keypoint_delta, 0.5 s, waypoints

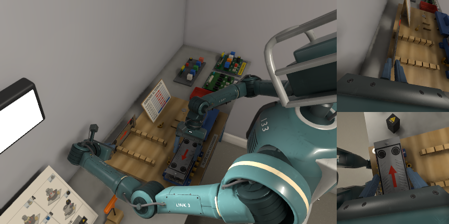R 87 841 603, -20 88 -42, -91 -1 42, 76. L -222 850 640, 31 68 67, 91 0 -43, 10. Base. Camera 946, 2 71 71, 100 -2 0

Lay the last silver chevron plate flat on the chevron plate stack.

R500509500491501505509501496 L508517516499499501499499501 B500500500
